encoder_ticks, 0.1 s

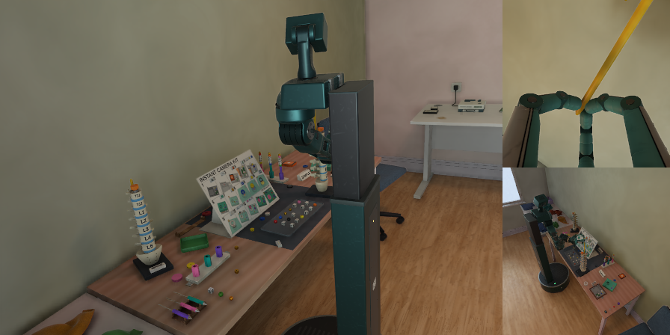R joints 94 52 106 35 -74 -103, 242 -570 540, 94 -35 -4, 35 94 2, 5, tips 0 -17 136, 6 3 135, -8 5 134. Torso joints 610. Base. Camera -441 1176 841, 49 -80 -33, -87 -48 -12
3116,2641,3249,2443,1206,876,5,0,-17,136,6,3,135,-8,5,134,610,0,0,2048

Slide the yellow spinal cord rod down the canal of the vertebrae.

3116,2592,3254,2451,1241,851,0,0,-5,130,-5,-3,125,1,0,126,610,0,0,2048
